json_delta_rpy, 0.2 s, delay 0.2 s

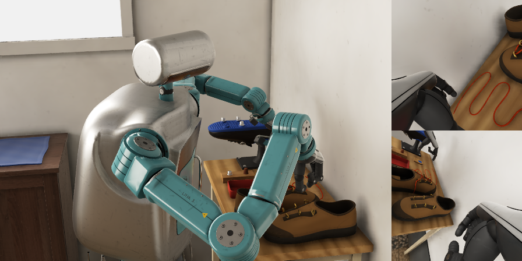R 476 -100 240, 0 0 -100, 51 86 0, 4, tips 18 33 107, 18 61 108, 6 43 74. L 391 440 118, 0 0 -100, -99 -11 0, 56, tips 15 2 125, 15 -95 126, 6 -44 74. Base. Camera 469 -1337 817, -20 92 -32, 98 21 -2

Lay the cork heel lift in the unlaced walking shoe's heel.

{"right": {"grip": 0.05}, "left": {"position": {"x": -7.7, "y": 22.7, "z": -13.4}, "rotation": {"roll": 0.1, "pitch": -0.1, "yaw": 0.2}}}
